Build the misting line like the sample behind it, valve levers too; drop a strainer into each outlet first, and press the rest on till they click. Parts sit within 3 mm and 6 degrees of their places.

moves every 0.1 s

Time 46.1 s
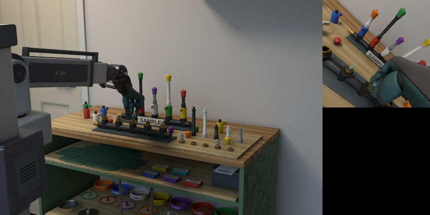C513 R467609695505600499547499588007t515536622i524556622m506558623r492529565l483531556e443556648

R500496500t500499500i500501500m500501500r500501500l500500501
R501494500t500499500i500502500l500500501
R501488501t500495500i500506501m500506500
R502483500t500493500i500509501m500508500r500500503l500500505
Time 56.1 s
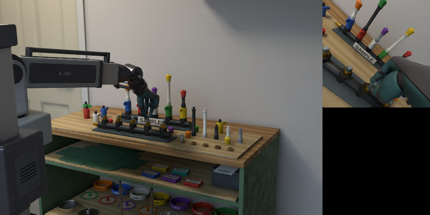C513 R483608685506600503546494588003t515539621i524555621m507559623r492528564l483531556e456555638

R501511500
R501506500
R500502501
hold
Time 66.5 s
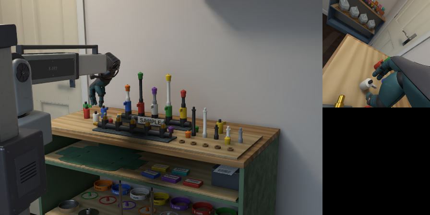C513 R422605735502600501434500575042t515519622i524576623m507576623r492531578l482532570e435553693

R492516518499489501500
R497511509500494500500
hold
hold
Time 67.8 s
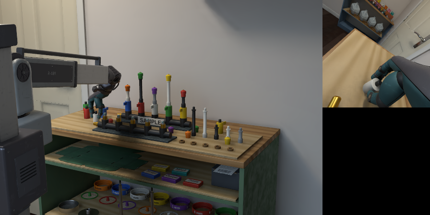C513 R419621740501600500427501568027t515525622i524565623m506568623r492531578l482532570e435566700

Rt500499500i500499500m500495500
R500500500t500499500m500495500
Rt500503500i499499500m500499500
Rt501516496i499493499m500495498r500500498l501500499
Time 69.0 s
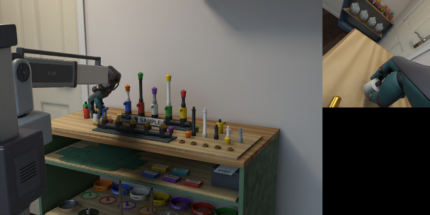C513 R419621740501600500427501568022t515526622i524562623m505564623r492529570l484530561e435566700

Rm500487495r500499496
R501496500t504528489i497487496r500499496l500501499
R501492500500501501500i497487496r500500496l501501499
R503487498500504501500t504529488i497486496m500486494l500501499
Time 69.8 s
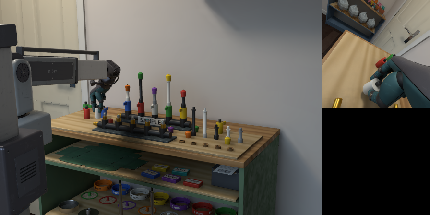C513 R422612737500600500440500580021t514527622i525562623m506564623r492529565l483531557e435558693

R511490490500518500500t505531487m499484493r500500498
R511491490500518500500
R511492490500519500500
R511492490500519500500
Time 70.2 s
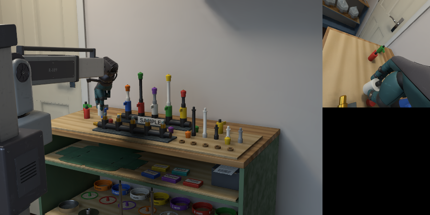C513 R427608733500600500465500594021t515527622i524562623m506564623r492529564l483531556e433555684

R511493490500518500500
R511494490499518499500
R511494490499519499500
R510494490500519500500
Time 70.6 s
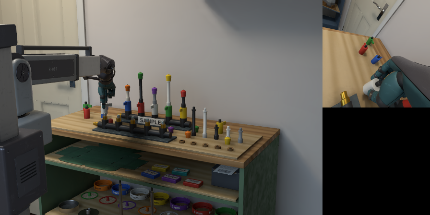C513 R432605728500600500492500600021t515527622i524562623m506564623r492529564l483531556e430552678

R510495490500518500500
R511495490500518500500
R511495490500519500500
R511495489499519500500
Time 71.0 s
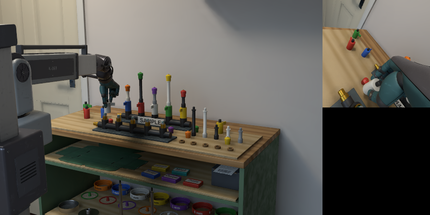C513 R436603724499600500520500598021t515527622i524562623m506564623r492529564l483531556e427550672

R511495490499519499500
R512496490500519499500
R512496490500518500500
R511496490500518500500
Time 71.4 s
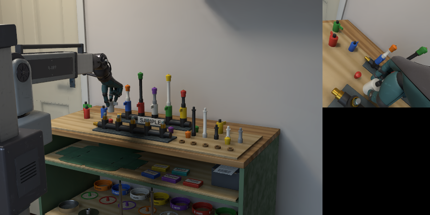C513 R441601720500600500546500589021t515527622i524562623m506564623r492529564l483531556e425549669

R511496490500519500500
R511497490499519500500
R511497490499519500500
R510497490500519500500
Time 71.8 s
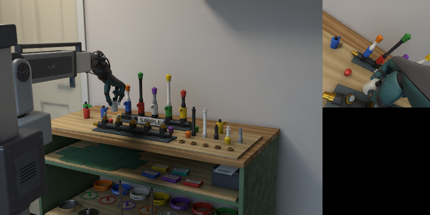C513 R446599715499600500569500572021t515527622i524562623m506564623r492529564l483531556e423547669

R511497490500518500500
R511497491499518500500
R511497491499519500500
R511497490499519499500
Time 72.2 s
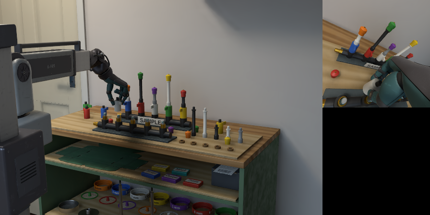C513 R450598711499600501587501550021t515527622i524562623m506564623r492529564l483531556e422546670

R511498490500518499500
R511498490500518500500
R511498490499519500500
R511498490499519500500
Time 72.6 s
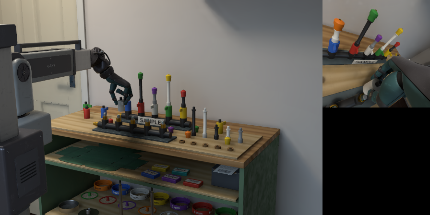C513 R455597706500600501597500524021t515527622i524562623m506564623r492529564l483531556e422545672

R511499490500518500500
R511499490500518500500
R511499490499519500500
R511499491499519500500
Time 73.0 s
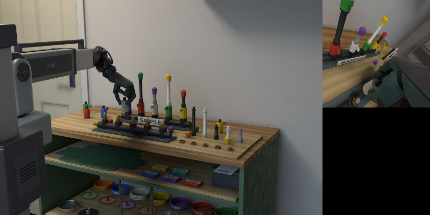C513 R459596702500600501600500496021t515527622i524562623m506564623r492529564l483531556e425545675

R511500491500518500500
R511501490500518500500
R511502490499519500500
R511502490499519501500
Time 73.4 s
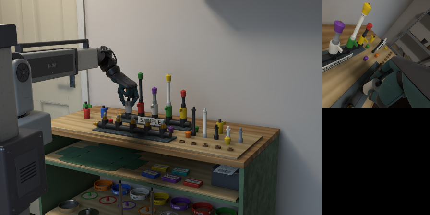C513 R464596698500600502595500468021t515527622i524562623m506564623r492529564l483531556e429545678

R511504491500517501500
R509507492500514500500
R506508494499511500500
R504505497500506500500
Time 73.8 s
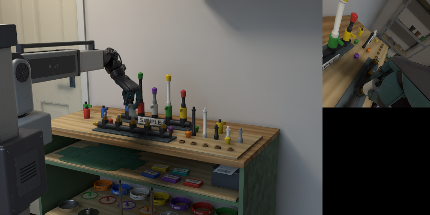C513 R468599694500600502586501449021t515527622i524562623m506564623r492529564l483531556e434547681

R502502500500502500500
hold
hold
R500500501499499500500
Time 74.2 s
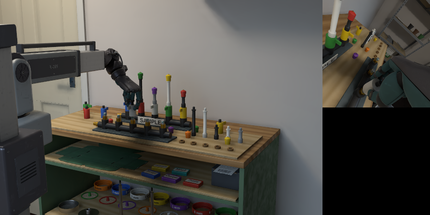C513 R468599694500600502585501447021t515527622i524562623m506564623r492529564l483531556e435547681

R501500502
R501501502499500501500
R501503501
R500507501
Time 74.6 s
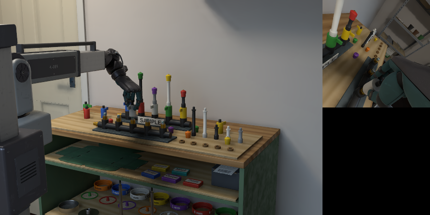C513 R468600695499600500585501447021t515527622i524562623m506564623r492529564l483531556e435548683

R500511500
R501513500
R501513500
R501513500
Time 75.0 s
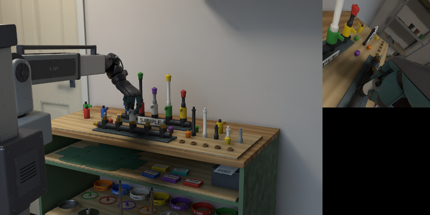C513 R468605695499600500585501447021t515527622i524562623m506564623r492529564l483531556e435552683

R500514500
R500516501
R501516501
R501515500
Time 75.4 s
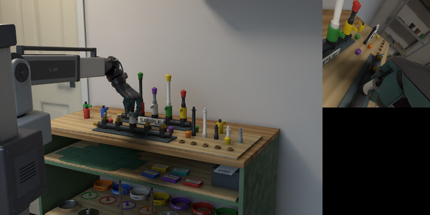C513 R468608695500600501585501447021t515527622i524562623m506564622r492529564l483531556e435555683

hold
R500511501
hold
R500510500t502524492i498488497m500489496
R501507501t501508498i499496499m500496499r500500499
R501503501t500499500i499500500m500501500r500500501l501500500
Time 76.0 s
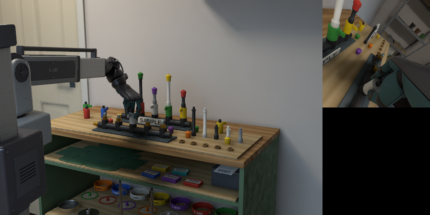C513 R468608695499600501585501447023t515526622i524562623m506564623r492529564l483531556e435555683

R500500501i500501500r499500500l499500500
R500498500t501500500i500501500m500501500r500500499l499500500
R500497500t501500500i500501500r500500499l500500501
R501496500t500498500i500503500m500502500l501500500
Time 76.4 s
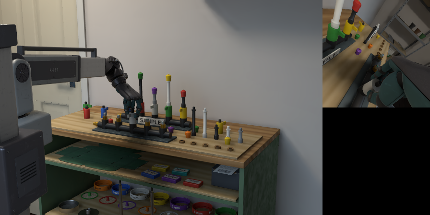C513 R468608695499600500585501447026t516524622i524565623m506566623r492529564l482531556e435555683

R501493501t500494500i500511500m500507500r500500503l501500502
R500488501t499493500i500512500m500511500l500500508
R500477500t500496500i500508500m500508500r499501509
R501469500t500499500r499501506l500501509
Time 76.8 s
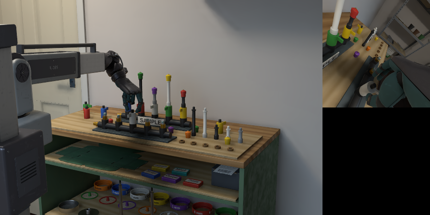C513 R468600695499600500585501447043t515518622i524576623m506576623r492529571l482530563e435550683

R501478500l500501505
R501492500t500501500r500501503
Rr500501503l500501502
Rr500501503l500501502
Rr500501503l500501502 B501499500
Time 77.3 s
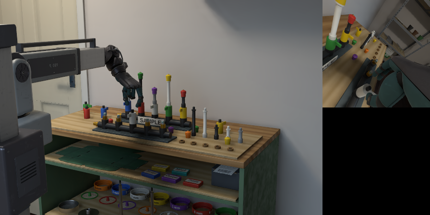C513 R468596695499600500585501447042t515519622i524576623m506576623r492531576l482532567e435545682

Rl500501502 B506494500
R501501501l500500503 B516485500
Rl500500502 B527474501
B535466501
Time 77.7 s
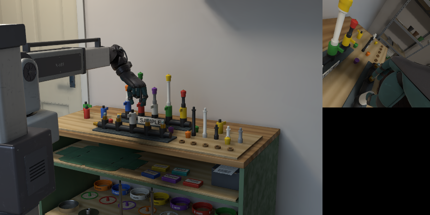C513 R475596699500600501585501447042t515519622i524576623m506576623r492531578l482532570e443545687

B539462501
B538463501
B534467501
B527474500
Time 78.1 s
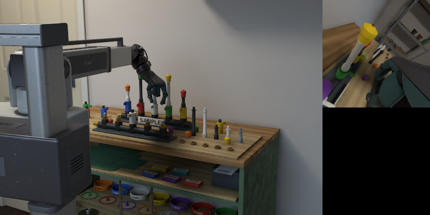C513 R496596710499600500585501448042t515519622i524576623m506576623r492531578l482532570e462545697

B517484500
hold
hold
hold
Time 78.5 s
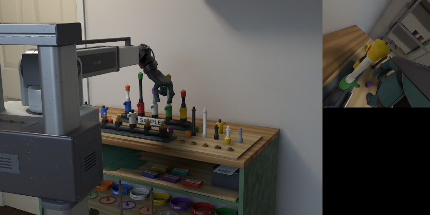C513 R501596712499600500585501448042t515519622i524576623m506576623r492531578l482532570e467545700

hold
hold
R496497500500495500500
R490494499500490500500
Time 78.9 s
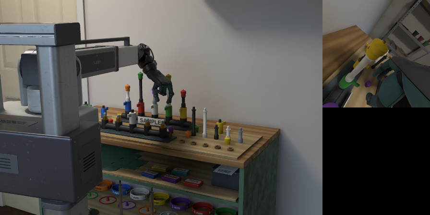C513 R500596712499600500587501450042t515519622i524576623m506576623r492531578l482532570e466544699

R485494499500486500500
R483495499500483500500
R482496500500481500500
R482497500500481500500
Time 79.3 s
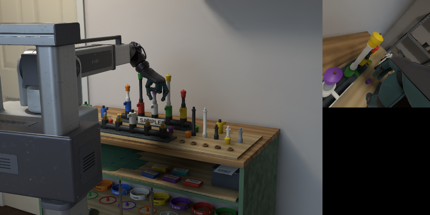C513 R493593711500600500596500472042t515519622i524576623m506576623r492531578l482532570e458542692

R481498501500481500500
R481498502501481500500
R482498502501481500500
R483499503500480501500
